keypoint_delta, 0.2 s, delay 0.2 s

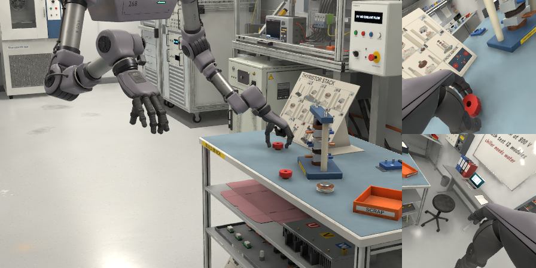R -140 344 1435, 0 100 0, 71 0 -71, 96, tips 15 -12 123, 26 105 124, 5 106 125, -16 106 122, -40 102 103. L 301 635 2264, 0 100 0, -100 0 9, 53, tips 15 -13 124, 24 -80 125, 5 -81 125, -11 -40 65, -27 -38 59. Base. Camera 657, 0 25 97, 100 1 0

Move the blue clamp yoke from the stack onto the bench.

R500500500 L515435482495500500504500500t500501500i500499500m500499500r500500500l500500500 B500500500
